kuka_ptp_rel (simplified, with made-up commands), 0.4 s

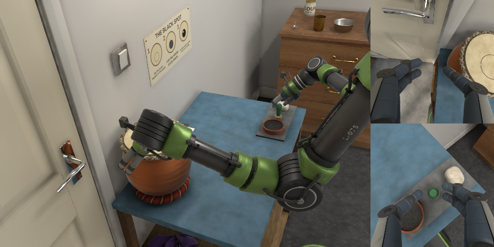R joints 51 -14 102 49 -76 55, 401 -451 834, 43 -30 -85, -57 -82 0, 37, tips 0 -27 146, 12 26 147, -12 27 147. L joints 17 17 104 48 -96 77, 650 287 1052, 57 1 -82, 2 -100 0, 40, tips 0 29 145, 12 -28 147, -12 -28 147. Torso joints 704. Base. Camera 165 861 1684, 39 -72 -58, -90 -42 -8

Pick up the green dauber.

R: PTP_REL {A1 -0.05, A2 0.23, A3 -1.49, A4 0.26, A5 0.86, A6 -0.95}
R: GRIP(36.9)
R: SET_middle({middle_x 0.0, middle_y -0.9, middle_z -0.1})
L: GRIP(40.0)
